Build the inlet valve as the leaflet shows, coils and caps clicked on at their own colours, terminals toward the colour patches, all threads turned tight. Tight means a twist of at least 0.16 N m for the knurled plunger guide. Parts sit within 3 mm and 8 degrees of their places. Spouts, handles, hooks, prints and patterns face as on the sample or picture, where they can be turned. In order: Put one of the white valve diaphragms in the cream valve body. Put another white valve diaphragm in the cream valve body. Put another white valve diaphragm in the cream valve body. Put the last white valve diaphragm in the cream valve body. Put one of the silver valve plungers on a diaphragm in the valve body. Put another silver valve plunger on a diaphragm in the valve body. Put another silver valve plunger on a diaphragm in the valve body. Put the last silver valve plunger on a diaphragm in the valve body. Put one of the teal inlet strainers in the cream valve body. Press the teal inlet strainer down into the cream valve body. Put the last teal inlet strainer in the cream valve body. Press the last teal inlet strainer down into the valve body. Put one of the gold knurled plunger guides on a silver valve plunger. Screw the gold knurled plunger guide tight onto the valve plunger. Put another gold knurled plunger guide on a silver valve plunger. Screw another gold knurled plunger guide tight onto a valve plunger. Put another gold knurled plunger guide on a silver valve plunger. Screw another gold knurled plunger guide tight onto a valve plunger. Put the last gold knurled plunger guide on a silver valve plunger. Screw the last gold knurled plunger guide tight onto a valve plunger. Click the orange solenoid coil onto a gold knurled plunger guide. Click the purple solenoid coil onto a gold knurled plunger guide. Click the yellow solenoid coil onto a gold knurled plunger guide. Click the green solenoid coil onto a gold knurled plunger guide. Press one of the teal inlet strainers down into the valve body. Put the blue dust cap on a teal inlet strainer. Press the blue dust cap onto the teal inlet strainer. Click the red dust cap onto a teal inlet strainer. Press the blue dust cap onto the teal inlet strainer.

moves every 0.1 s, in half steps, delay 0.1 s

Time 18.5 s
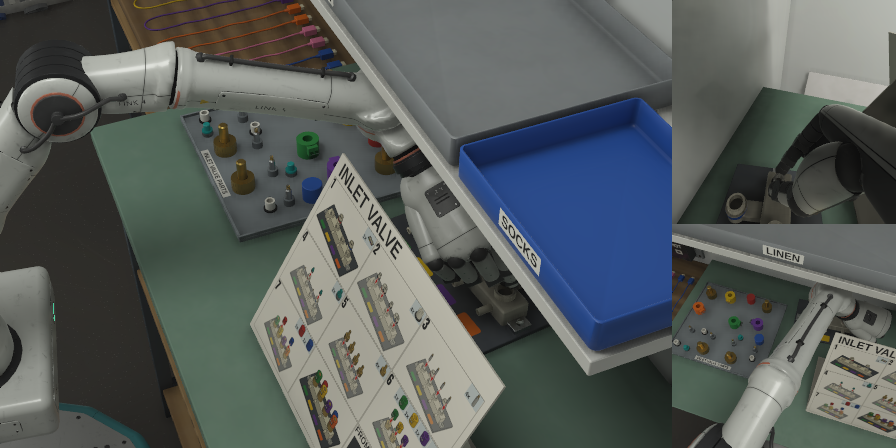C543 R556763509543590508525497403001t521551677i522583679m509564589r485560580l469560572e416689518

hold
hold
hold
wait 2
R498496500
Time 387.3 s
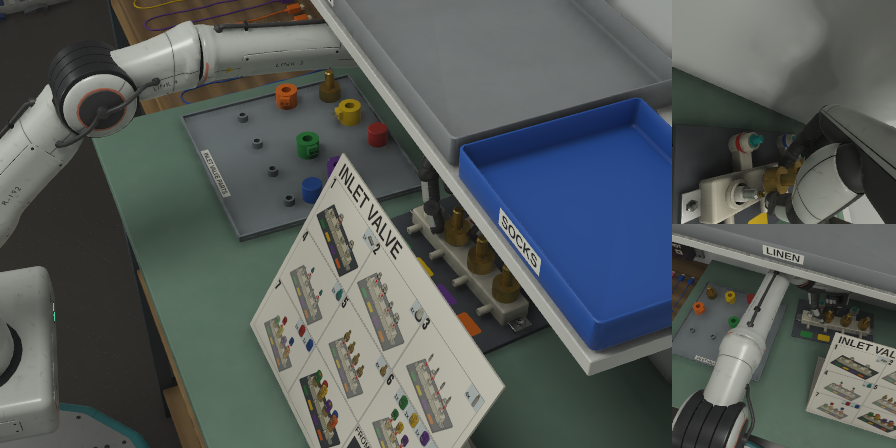C543 R543766538494589455598498481023t520535677i521595678m510564589r485561580l469560572e418694531

R488498501500426500500m499497510r500497508l501497507
R490498498502428498500t501500500m499498511r500498505l501498505
R492498496504440498500t500502500m500498506r501496506l501498507
R492500494502448500500m500500503r501497505l501499506
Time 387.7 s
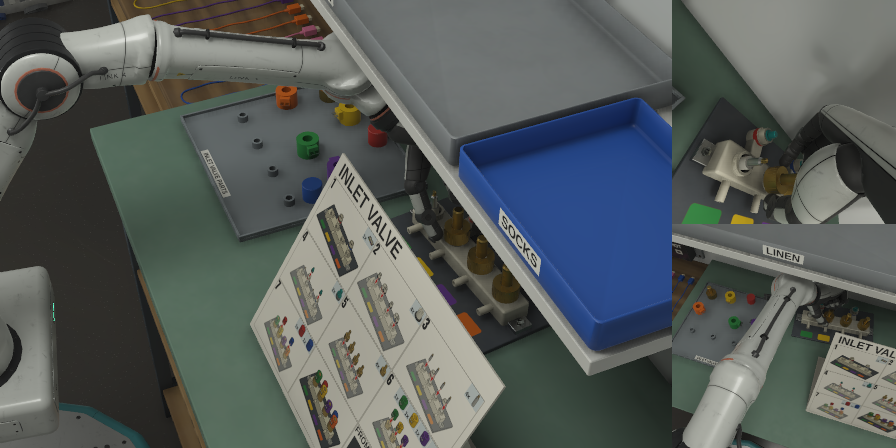C543 R542766538514588456596498527025t521533677i522599678m509561601r486558586l469557578e408684524

R494498494502452500500t500501500m500501503l501498504
R496498494502460500500r500500502l501500502
R496496494502466498500m500501503r499501502
R496498496502480500500l500500501
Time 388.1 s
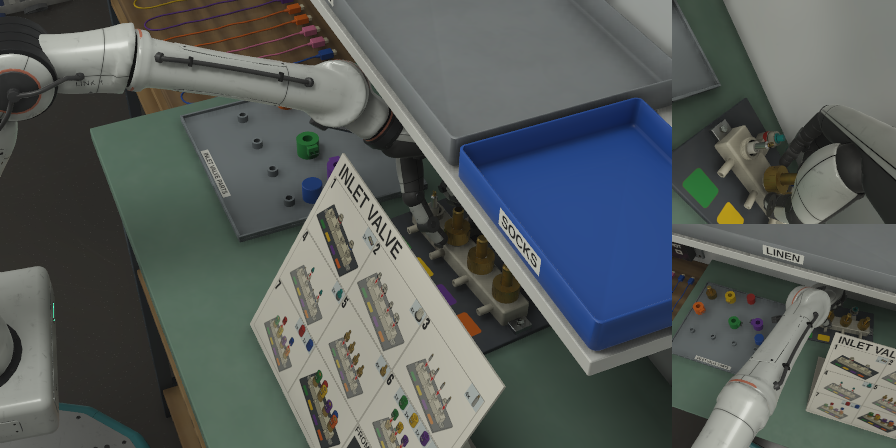C543 R542766538528588462581499558024t521534677i522599678m509561604r486555591l470555584e403679518

R498498496502492500500r500501502
hold
Rm499501501r500501501
Rt500502500i500497500
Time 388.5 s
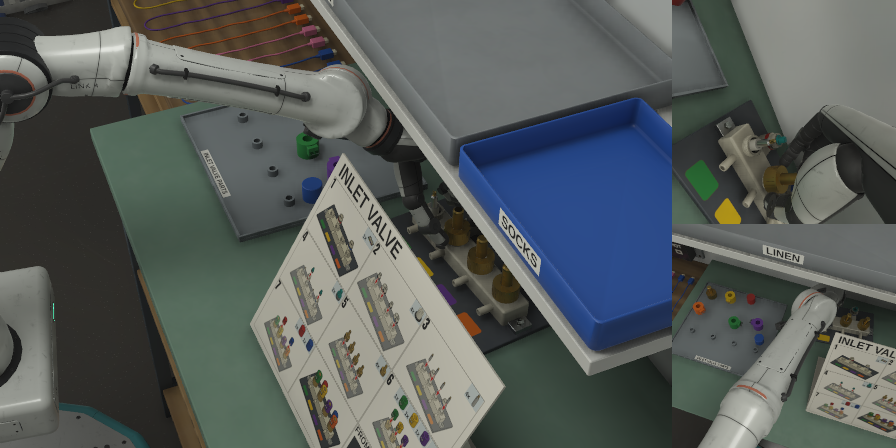C543 R542766538531588465577498563024t521534677i522599678m509561605r486557593l469555585e402679516

Rt500505500i500494500
Rm500500501
Rt500504500i500494500
Rt500502499i500496499
R500500500502498500500t501509498i501490497m500500498r500501497l501501498
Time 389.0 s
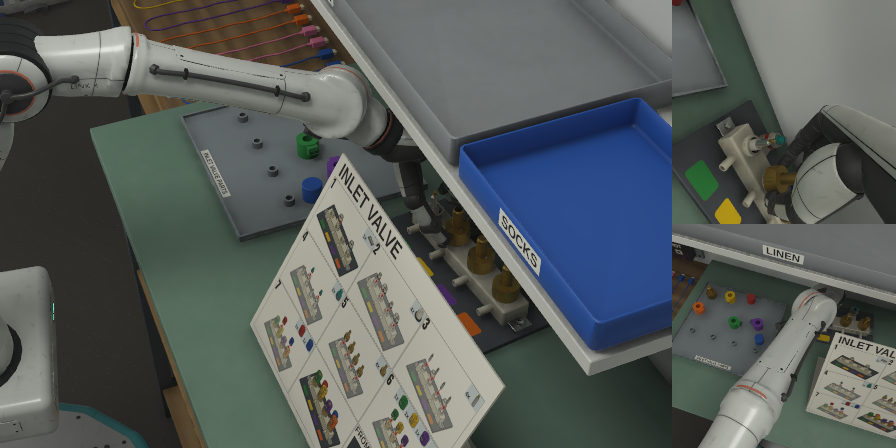C543 R542766538531588465578498563018t522538677i522594679m509562605r486557594l469555585e402679516

Rt501516496i502484495m500500495r500500496l501501496
R500500500500510500500t501519495i502482495r500500496
R500498500500524502500m500500495r500500496l501501496
R500498502500534502500m500500496r500500496l501501497
